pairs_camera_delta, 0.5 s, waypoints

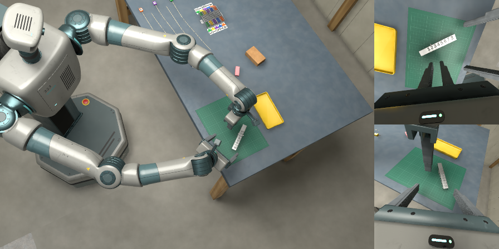R 162 93 1509, 43 -21 88, 74 65 -20, 115. L 200 -1 1547, -6 35 93, -68 67 -30, 22. Camera 1482, 6 -35 -93

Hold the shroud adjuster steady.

R: position x=+13 y=-11 z=+35 rotation rx=+0.4 ry=-0.2 rz=+0.0 | L: position x=+0 y=+0 z=+0 rotation rx=+0.0 ry=+0.1 rz=-0.1
